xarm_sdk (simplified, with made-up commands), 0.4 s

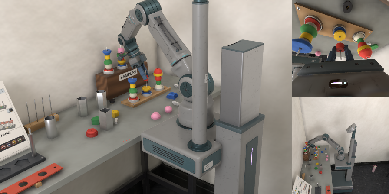R 531 -170 117, -38 -21 -90, 46 -89 1, 27. Base. Camera -842 1127 789, 67 -63 -39, -70 -71 -5
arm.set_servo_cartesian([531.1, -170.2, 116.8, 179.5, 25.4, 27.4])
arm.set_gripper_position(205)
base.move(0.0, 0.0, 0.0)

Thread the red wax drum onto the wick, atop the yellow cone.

arm.set_servo_cartesian([531.4, -170.9, 77.4, 179.4, 25.3, 27.3])
arm.set_gripper_position(0)
